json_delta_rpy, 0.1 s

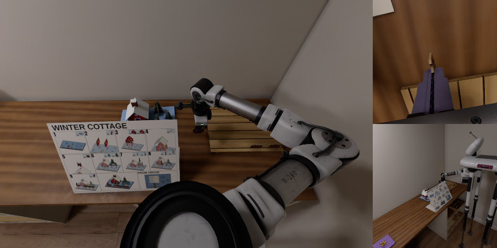R 661 -56 85, 0 0 -100, 100 6 0, 2. Base. Head 0 53. Camera 244 0 666, 61 0 -80, 0 -100 0

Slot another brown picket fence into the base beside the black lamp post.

{"arm": {"position": {"x": 1.7, "y": 22.9, "z": -0.7}, "rotation": {"roll": -0.1, "pitch": 0.0, "yaw": 0.3}, "grip": 0.00}}
